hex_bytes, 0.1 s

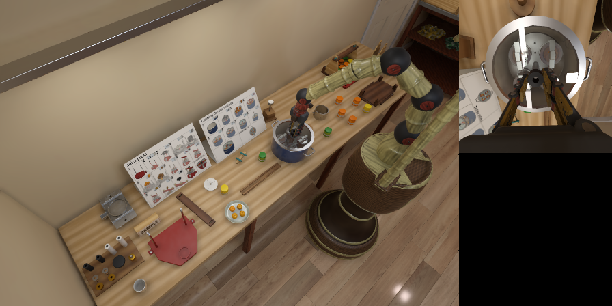R 380 1277 1052, 0 100 0, 64 0 -77, 34. Base. Camera 1435, 0 82 57, 100 0 0

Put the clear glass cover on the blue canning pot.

80380481C800800800FFF800800800
